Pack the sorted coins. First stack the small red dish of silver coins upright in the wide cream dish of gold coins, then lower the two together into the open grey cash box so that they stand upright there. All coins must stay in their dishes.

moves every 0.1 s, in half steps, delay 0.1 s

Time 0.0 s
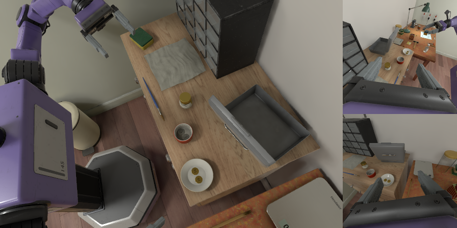C565 R487634236567544560571488431094e396660163 L447622360564540434427505432094e344642421

hold
L505508492501498503500
L513520480505496508500
L529540459509490515500
L544560438515486521500
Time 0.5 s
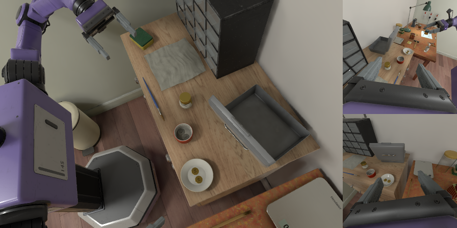C565 R487634236567544560571488431094e396660163 L449623358564542435428504431094e345641421

L555576421518482528500
L561586413521480530500
L560588410522480533500
L560590410522478533500
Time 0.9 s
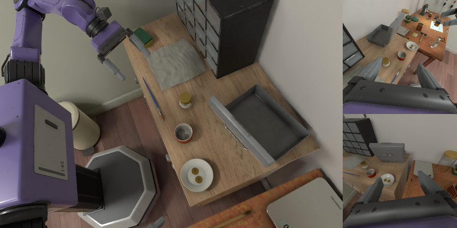C565 R487634236567544560571488431094e396660163 L458636346562558447434500425094e355627423

L560588410520478532500
L561590409520478532500
L561588409520478532500
L561588409522478533500
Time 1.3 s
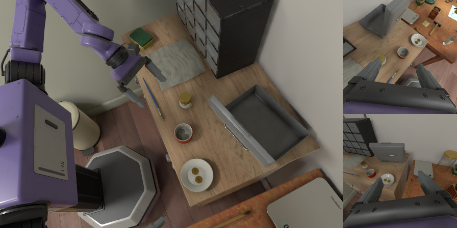C565 R487634236567544560571488431094e396660163 L468650331554575461444498417094e378604415

L560590415523478531500
L554594423521480530500
L544588443519482526500
L533574464513486520500
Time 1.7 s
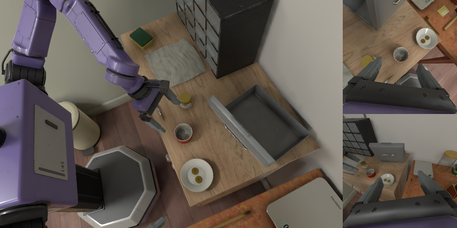C565 R487635236567544560571488431094e396660163 L479668316541589479456499410094e406594390

L521550482507490514500
L512530493505494508500
hold
hold
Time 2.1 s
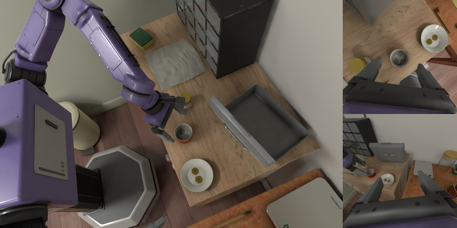C565 R487634236567544560571488431094e396660163 L482674314536592484460500408094e412595385

hold
L500502500
L506514499
L510530495
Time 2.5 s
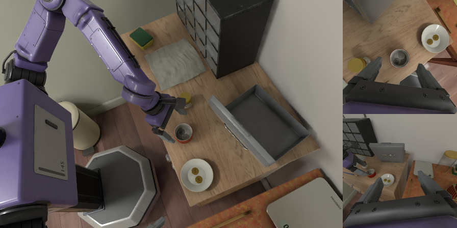C565 R487634236567544560571488431094e396660163 L482675314536592484460500408094e413595384

L517546492
L520556491
L519552493
L516542494
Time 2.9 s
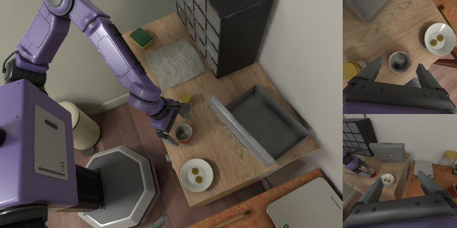C565 R487634236567544560571488431094e396660163 L485682313536592485460500408094e416598382

L509526497
L505514496
L503506499
hold
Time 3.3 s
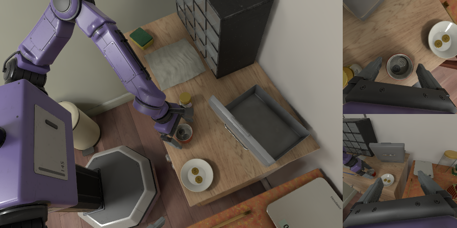C565 R487634236567544560571488431094e396660163 L486687312536592484460500408094e419601380

hold
L500500500500500500460
L500500500500500500460
L500500500500500500460
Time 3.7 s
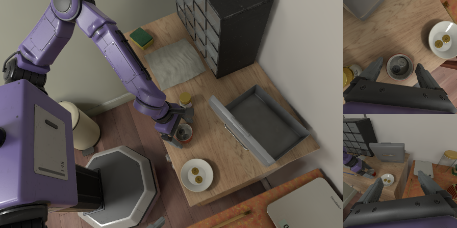C565 R487634236567544560571488431094e396660163 L486687312536592484460500408073e419601380

L500500500500500500460
L500500500500500500490
L500500500500500500490
L500500500500500500490
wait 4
L498484499
L500466496
L505442477
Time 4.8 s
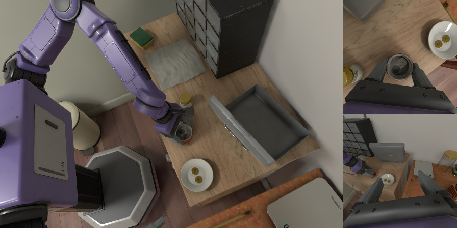C565 R487634236567544560571488431094e396660163 L486686312536592485460500408065e419601380

L510432454
L519444422
L527466399
L531486382
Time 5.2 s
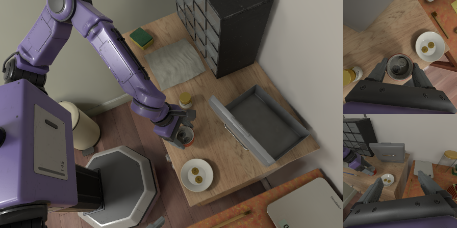C565 R486634236567544560571488431094e396660163 L489676304536592485460500408065e419598376

L531496377
L530500384e529522395
L525502395e522524403
L519510422
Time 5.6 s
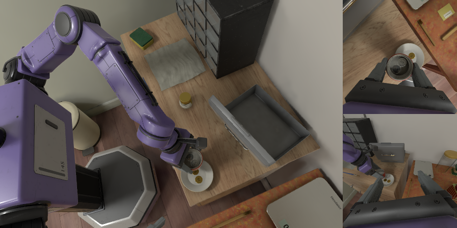C565 R487634236567544560571488431094e396660163 L494675284535592485460500408065e426601359

L512516451
L507518478
L503512495
hold
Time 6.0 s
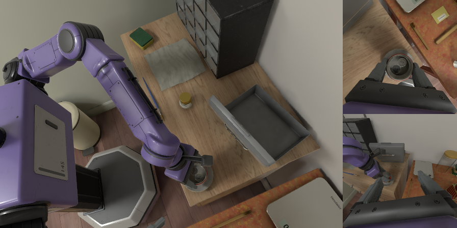C565 R487634236567544560571488431094e396660163 L496678276536592485460500408065e428605349

L500502500
hold
hold
hold
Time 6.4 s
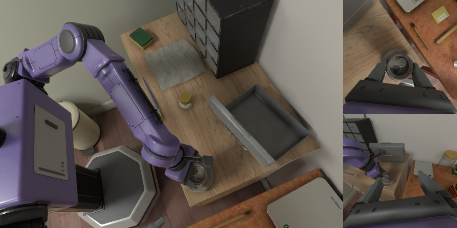C565 R487634236567544560571488431094e396660163 L496678275536592485460500408065e428605349

L501514503
L501528503
L502536501
L500532500
L500520500
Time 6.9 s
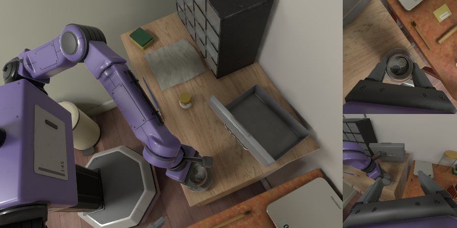C565 R487634236567544560571488431094e396660163 L497682276536592485460500408065e429607349

L500512500
hold
hold
hold
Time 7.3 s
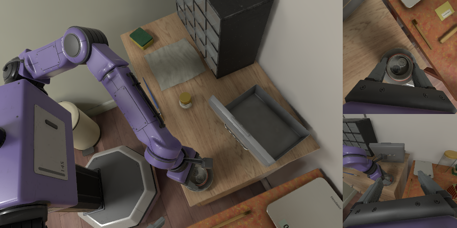C565 R487634236567544560571488431094e396660163 L497684276536592485460500408065e430608349

L499502502500500500511
hold
L500502500
hold
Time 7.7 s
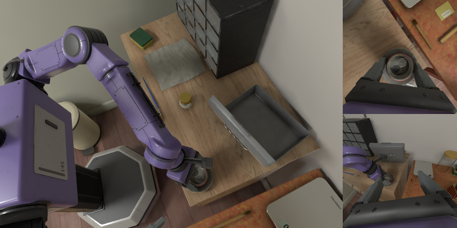C565 R487634236567544560571488431094e396660163 L497684276536592484460500408076e430608349

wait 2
L500484500499498502500
L500468500496496502500
L499452502487488506500
L495452504477480509500
L490466512470472514500
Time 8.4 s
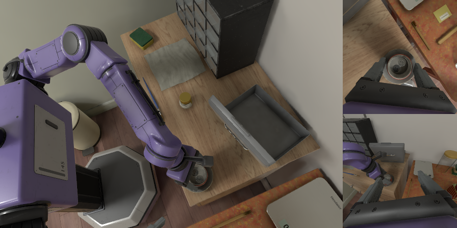C565 R487634236567544560571488431094e396661163 L497681276535592483462497407076e429607350

L485482524467470514460
L479494532466470516460
L478500538466470516460
L477500540466470516475
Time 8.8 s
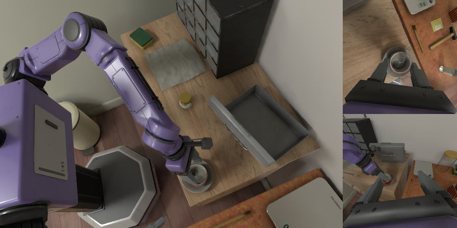C565 R487634236567544560571488431094e396661163 L494676279532591472479478405043e428606360

L476502541466468516500e484508580
L477504540466468516500e481510578
L478506538466470516500e479514574
L481510533466470516500
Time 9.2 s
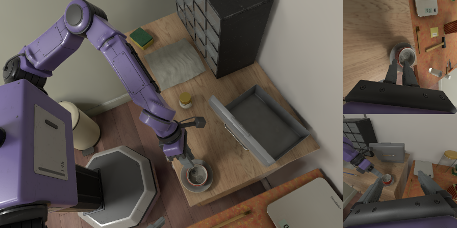C565 R487634236567544560571488431094e395660163 L490676285531586460499458409018e426608373

L485512526466470516500
L489520517466470516500
L494524510466470516500
L498528503467472514500
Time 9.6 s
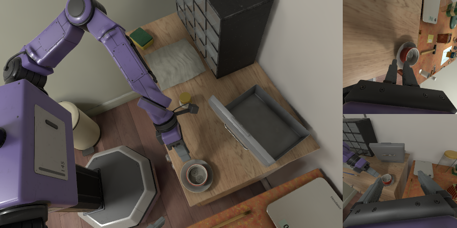C565 R487634236567544560571488431094e396661163 L488678290531580449518442421018e423612383

L501528498472474513500
L502524497480482509500
L502516497490490505500
hold
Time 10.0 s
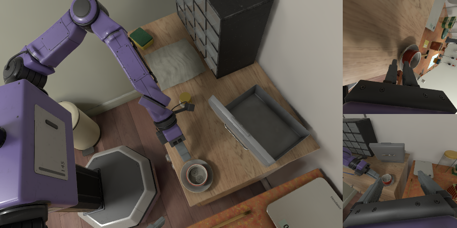C565 R487634236567544560571488431094e396661163 L488683290534573441534432435018e422617388

hold
hold
hold
L501506491502500501500
L505512482505500503500
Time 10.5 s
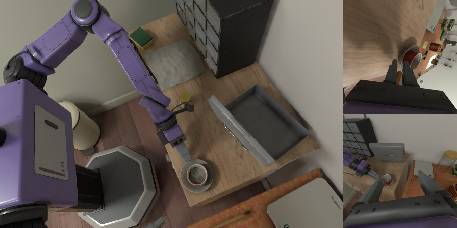C565 R487634236567544560571488431094e396661163 L488684290534572440536431437018e423618388

L508518477
L510520478
L508518484
L505514489
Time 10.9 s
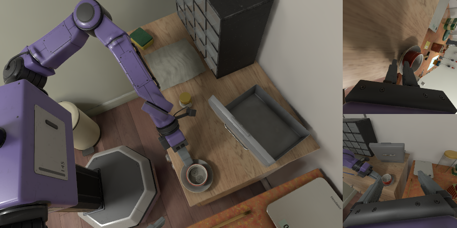C565 R487634236567544560571488431094e396661163 L489686287533574441537433436018e425618384

L504508493
hold
hold
L501502498500500500482
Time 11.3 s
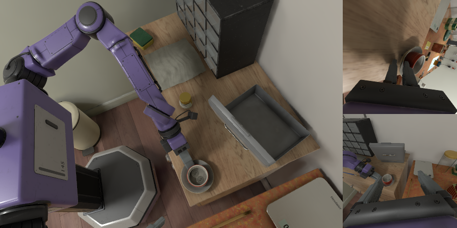C565 R487634236567544560571488431094e396661163 L490688285533574441537433436018e426619382

hold
L500502500
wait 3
L500488500495500497500
L500476500490500494500
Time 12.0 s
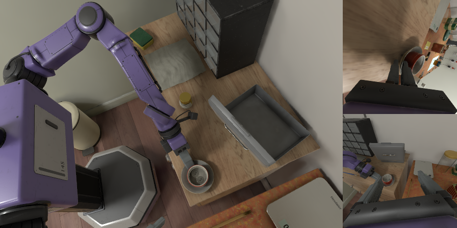C565 R487634236567544560571488431094e396661163 L490688285533574441537432436012e426619382

L500464500485500490500
L499460502482500491500
L499468502484500492500
L499480502
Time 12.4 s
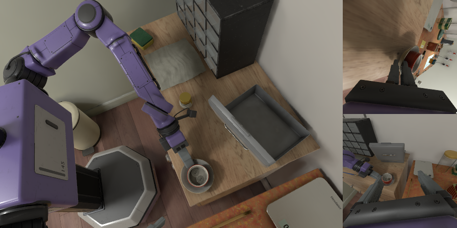C565 R487634236567544560571488431094e396661163 L490684285536568437534427441011e425619385

L500490500
hold
hold
hold
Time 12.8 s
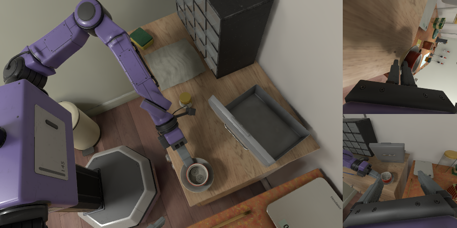C565 R487634236567544560571488431094e396661163 L490682285537565434532424444011e424620387

L499484502498498499500
L501466503500496500500
L499440509502494501500
L499420516503492499500
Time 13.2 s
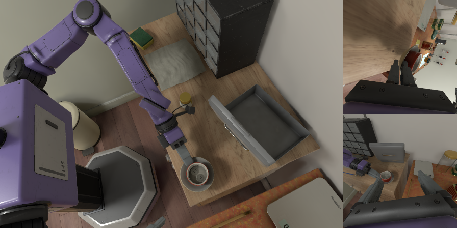C565 R487634236567544560571488431094e396661163 L490679285538565434533424444011e423619387

L504400527503490499500
L510388533502488501500
L519380534500490500500
L527380532500490500500
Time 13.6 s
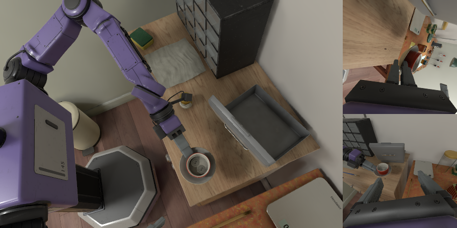C565 R487634236567544560571488431094e396661163 L491662290542567438537426445011e419611389

L538382529498492499500
L545384529498492499500
L553388532498492499500
L559394538498492499500
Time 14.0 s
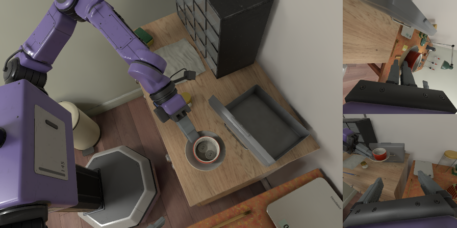C565 R487634236567544560571488431094e396661163 L497643295544567440540426446011e416606390

L572412546498490499500
L587434553498488499500
L600462562498486499500
L606480568498484499500
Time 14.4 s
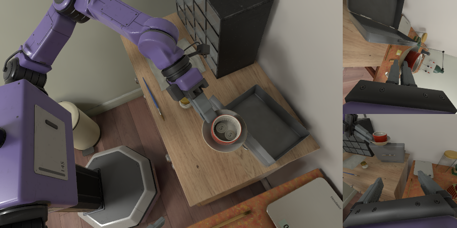C565 R487634236567544560571488431094e396661163 L509629303547567443543426449011e417604386

L606504568499484497500
L599528564501484498500
L588560556501486498500
L576584549501488498500
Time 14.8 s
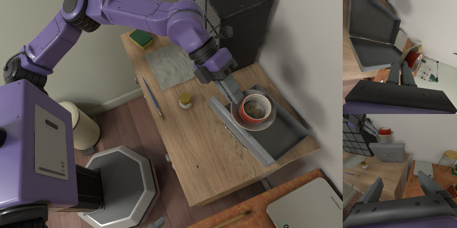C565 R487634236567544560571488431094e396661163 L526630314552567447547426453011e423607380

L564602541499488497500
L555610533499490497500
L548616529498490499500
L543618523500490500500
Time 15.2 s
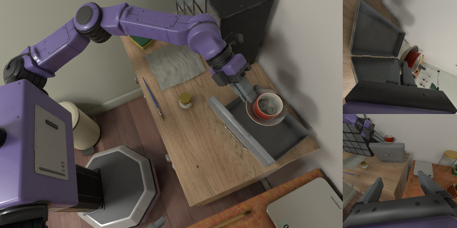C565 R487634236567544560571488431094e396661163 L537647321556567450550426456011e427616377

L538618519500490500500e518554483
L532612516501492498500
L522592510499494497500
L515570507
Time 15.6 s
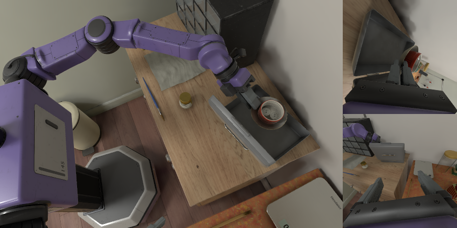C565 R487634236567544560571488431094e396660163 L544666324558567453552426458011e431626374

L506542502
L502522501
L498508499500500500500
hold
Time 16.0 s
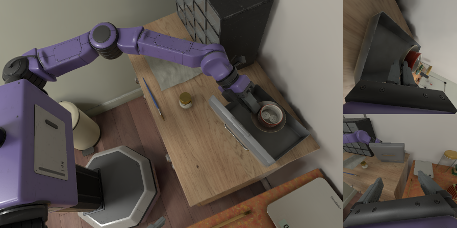C565 R487634236567544560571488431094e395660163 L545674324559567454552425459011e432631373

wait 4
L500496500
hold
hold
L499496502
hold
hold
